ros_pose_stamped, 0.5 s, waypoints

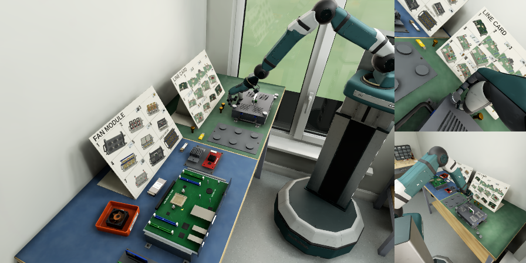R 358 -544 66, -1 0 -100, 47 -88 0, 2, tips 5 37 123, 17 64 123, 6 44 71. Base. Camera 1377 138 832, -57 -54 -62, -69 73 0
pose: {position: {x: 0.3580, y: -0.5438, z: 0.0660}, orientation: {x: -0.970, y: -0.241, z: 0.002, w: 0.001}}
gripper: {position: 0.0018}
thumb: {thumb_x: 0.0052, thumb_y: 0.0371, thumb_z: 0.1232}
index: {index_x: 0.0166, index_y: 0.0636, index_z: 0.1232}
middle: {middle_x: 0.0063, middle_y: 0.0442, middle_z: 0.0707}
base: {forward: 0.0000, left: 0.0000, turn_left: 0.000}

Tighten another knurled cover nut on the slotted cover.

pose: {position: {x: 0.3603, y: -0.5421, z: 0.0679}, orientation: {x: -0.971, y: -0.240, z: 0.003, w: 0.001}}
gripper: {position: 0.0136}
thumb: {thumb_x: 0.0172, thumb_y: 0.0300, thumb_z: 0.1240}
index: {index_x: 0.0144, index_y: 0.0737, index_z: 0.1242}
middle: {middle_x: 0.0062, middle_y: 0.0439, middle_z: 0.0698}
base: {forward: 0.0002, left: 0.0000, turn_left: 0.002}
